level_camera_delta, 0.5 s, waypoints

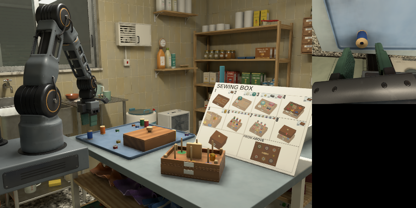R -321 296 1242, 0 100 -1, 83 -1 -56, 42. Base. Camera 381, 0 17 99, 100 2 0

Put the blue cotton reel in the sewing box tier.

R498544505501501500500 B500500500
